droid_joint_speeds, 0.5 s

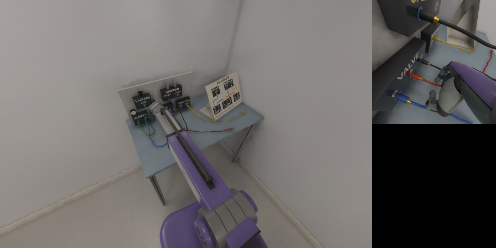R joints -7 88 167 -27 -71 105, 789 19 66, 35 24 -91, 11 -97 -21, 6, tips 17 30 104, 17 68 106, 6 35 83, -9 30 74, -18 31 66. Torso joints 634. Base. Camera 32 142 775, 65 -26 -72, -37 -93 0

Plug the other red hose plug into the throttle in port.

[-0.15, 0.00, -0.212, -0.22, -0.25, 0.47, 0.94, 0.000, 0.000, 0.000, 0.000, -0.002, -0.003, -0.001, 0.003, 0.008, 0.000, 0.003, 0.006, -0.001, -0.001, 0.004, 0.000, 0.000, 0.000, 0.000]
